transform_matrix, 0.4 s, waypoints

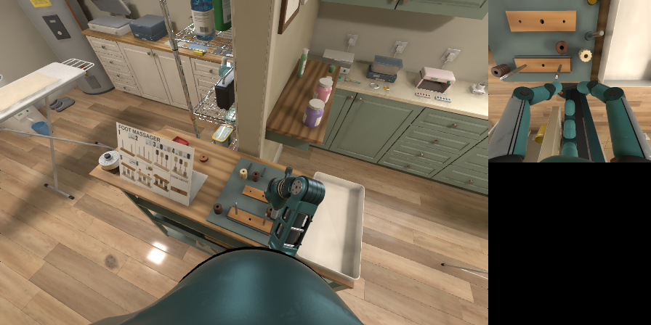R 420 -71 216, 0 0 -100, -72 -70 0, 30, tips 0 -24 153, 20 12 153, -20 12 153. Base. Camera 106 9 886, 60 7 -79, 12 -99 0
matrix: 0.696 -0.718 -0.003 0.420 -0.718 -0.696 -0.002 -0.071 -0.001 0.003 -1.000 0.216; gripper: 0.030; thumb: 0.000 -0.024 0.153; index: 0.020 0.012 0.153; middle: -0.020 0.012 0.153
base: 0.000 0.000 0.000

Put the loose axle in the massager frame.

matrix: 0.740 -0.672 -0.001 0.485 -0.672 -0.740 -0.003 -0.153 0.002 0.003 -1.000 0.176; thumb: 0.000 -0.023 0.152
